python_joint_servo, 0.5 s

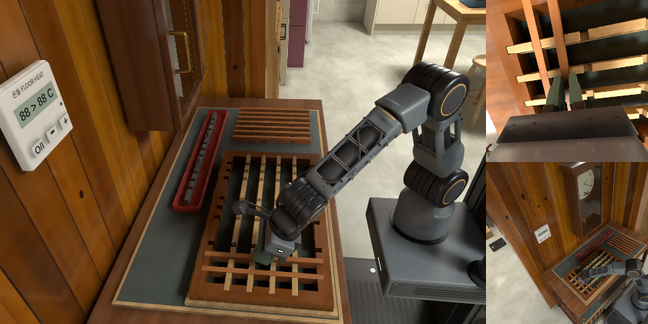R joints -35 18 105 -23 38 51, 491 251 835, 42 0 -91, 1 -100 0, 11. Torso joints 308. Camera 455 761 1488, 11 -79 -61, -99 -12 -3
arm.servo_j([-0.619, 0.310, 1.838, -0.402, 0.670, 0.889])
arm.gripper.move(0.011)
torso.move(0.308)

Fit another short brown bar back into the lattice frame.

arm.servo_j([-0.616, 0.337, 1.847, -0.418, 0.637, 0.907])
arm.gripper.move(0.000)
